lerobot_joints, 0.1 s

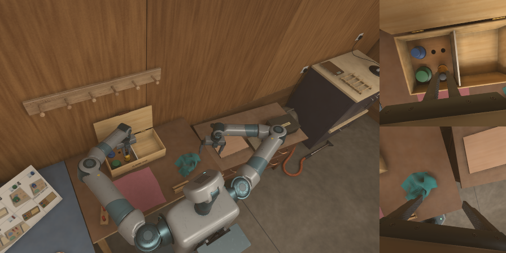R joints 112 74 -123 128 -93 77 -100, 440 -405 161, 0 0 -100, -45 -89 0, 128. L joints 90 19 -104 75 94 -76 56, 703 94 118, 0 0 -100, 0 -100 0, 21. Torso joints 748. Base. Camera -151 355 1537, 47 -42 -77, -51 -85 14
{"right_j1.pos": 112.0, "right_j2.pos": 74.2, "right_j3.pos": -123.3, "right_j4.pos": 128.2, "right_j5.pos": -93.2, "right_j6.pos": 76.6, "right_j7.pos": -100.4, "right_grip.pos": 100, "left_j1.pos": 90.1, "left_j2.pos": 18.8, "left_j3.pos": -104.1, "left_j4.pos": 74.9, "left_j5.pos": 93.6, "left_j6.pos": -76.2, "left_j7.pos": 55.7, "left_grip.pos": 16, "t1.pos": 747.8, "forward.pos": 0.0, "left.pos": 0.0, "turn_left.pos": 0.0}

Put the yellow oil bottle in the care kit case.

{"right_j1.pos": 112.0, "right_j2.pos": 74.2, "right_j3.pos": -123.4, "right_j4.pos": 128.2, "right_j5.pos": -93.2, "right_j6.pos": 76.5, "right_j7.pos": -100.4, "right_grip.pos": 100, "left_j1.pos": 89.9, "left_j2.pos": 18.8, "left_j3.pos": -104.1, "left_j4.pos": 74.8, "left_j5.pos": 93.4, "left_j6.pos": -76.0, "left_j7.pos": 55.6, "left_grip.pos": 8, "t1.pos": 747.9, "forward.pos": 0.1, "left.pos": 0.0, "turn_left.pos": 0.0}
